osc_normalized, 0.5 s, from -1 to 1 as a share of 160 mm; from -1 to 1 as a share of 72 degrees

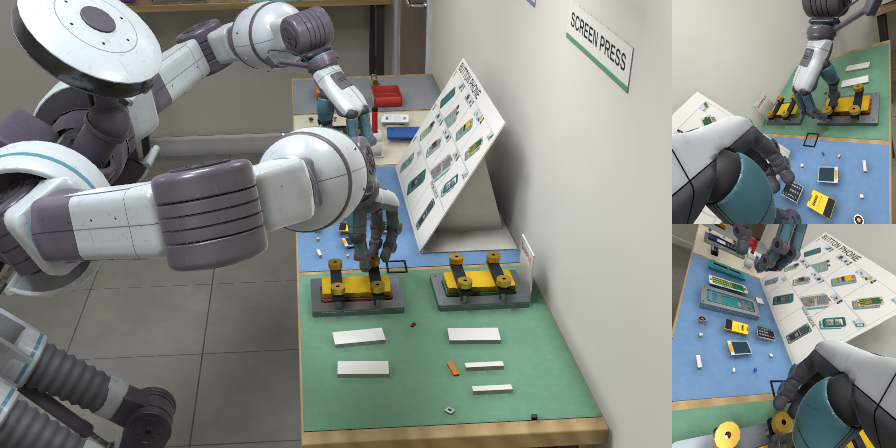R 624 -7 63, 0 0 -100, 55 83 0, 28, tips 20 33 153, 34 80 155, 9 81 154. L 570 240 162, -1 0 -100, -74 67 1, 30, tips 22 -33 153, 34 -83 155, 9 -83 154. Camera 593 -1417 838, -2 89 -45, 100 1 -2

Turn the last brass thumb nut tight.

[-0.009, 0.105, -0.006, 0.019, -0.013, -0.001, 0.49, 0.005, 0.007, 0.000, 0.000, 0.000, 0.000, 0.000, 0.000, 0.000, 0.000, 0.000, 0.000, 0.000, 0.000, 0.000, 0.49, 0.000, 0.000, 0.000, 0.000, 0.000, 0.000, 0.000, 0.000, 0.000]
